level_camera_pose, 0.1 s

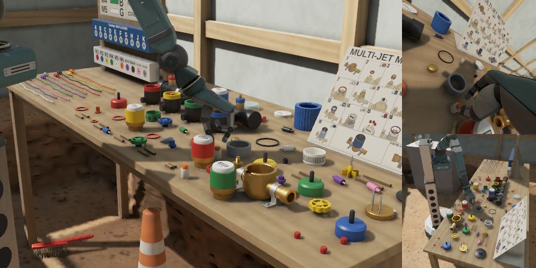R 48 445 1296, 1 100 0, 100 -1 -8, 9, tips 15 30 124, 16 64 126, 6 44 74. Base. Camera 504, 0 32 95, 100 -1 0
R512611574501600500600499492009t500500500i500500500m500500500 B500500500

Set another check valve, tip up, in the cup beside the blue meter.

R512616574501600500600499493009
